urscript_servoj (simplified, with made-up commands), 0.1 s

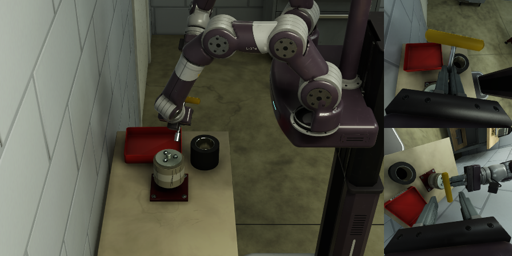R joints 22 12 48 98 64 54 -64, 400 -150 340, 17 71 -68, 13 67 73, 50. L joints -12 37 46 73 68 48 31, 423 -46 241, -13 -67 -73, -98 22 -3, 8. Torso joints 904. Base. Camera 385 1450 1367, 0 -79 -61, -100 0 0
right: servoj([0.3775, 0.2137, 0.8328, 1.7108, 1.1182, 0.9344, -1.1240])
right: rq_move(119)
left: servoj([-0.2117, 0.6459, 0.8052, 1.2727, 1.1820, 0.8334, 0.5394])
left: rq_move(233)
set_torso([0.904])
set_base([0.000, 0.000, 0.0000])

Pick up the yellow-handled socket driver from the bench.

right: servoj([0.3641, 0.2182, 0.8430, 1.7074, 1.1364, 0.9250, -1.1339])
left: servoj([-0.2106, 0.6462, 0.8049, 1.2725, 1.1818, 0.8353, 0.5384])
left: rq_move(255)
